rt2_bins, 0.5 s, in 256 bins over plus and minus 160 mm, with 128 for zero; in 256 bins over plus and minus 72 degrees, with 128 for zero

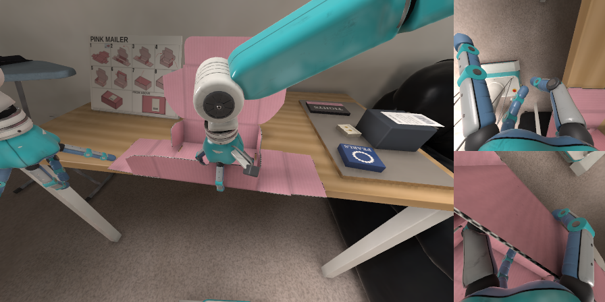R 429 17 755, 23 -3 -97, 13 99 0, 96, tips 0 -52 123, 53 0 123, 0 57 123, -41 0 123. L 357 363 778, 2 3 -100, 77 64 4, 9, tips 0 11 123, 95 0 110, 0 -11 123, -96 0 108. Base. Head 2 40. Camera 160 3 1035, 77 3 -64, 4 -100 0

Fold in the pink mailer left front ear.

0 128 128 128 128 128 128 67 128 123 128 135 128 128 128 135 128 121 128 128 111 91 122 129 129 124 237 128 128 128 128 128 128 128 128 128 128 128 128 128 128 128 128 128
